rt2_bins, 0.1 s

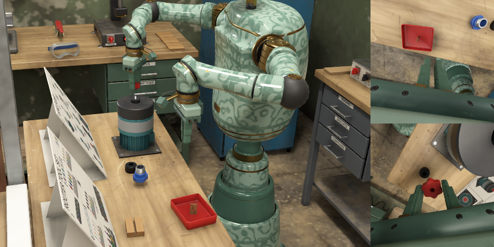R 432 -155 197, -1 -1 -100, 62 79 -1, 37. L 393 385 241, 0 0 -100, 3 -100 0, 10. Base. Camera 822 1706 979, -27 -85 -45, -96 29 4

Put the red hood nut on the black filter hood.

0 130 139 135 129 127 167 254 128 128 128 128 128 128 232 128 128 128
